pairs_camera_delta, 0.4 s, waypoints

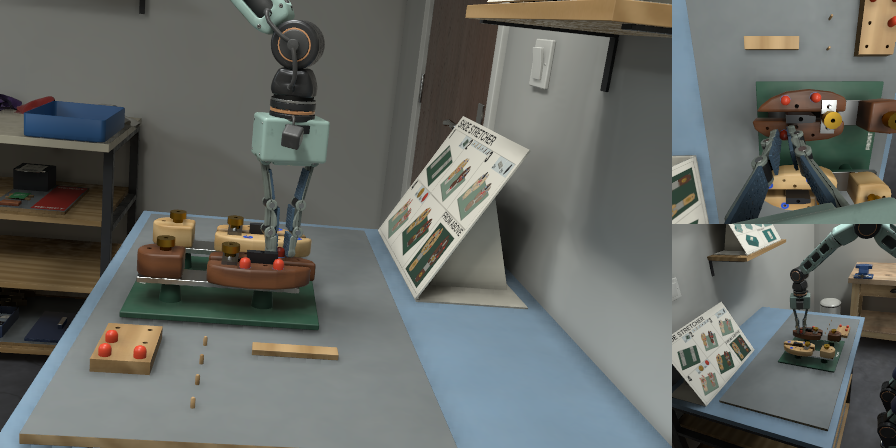R -80 26 1135, -10 96 25, -94 -1 -35, 13. Base. Camera 1229, 10 -96 -25

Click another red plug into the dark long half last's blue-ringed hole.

position x=+0 y=+5 z=+1 rotation rx=-0.1 ry=+0.0 rz=-0.1 grip=-13 | base forward=+0 left=+0 turn_left=+0.0
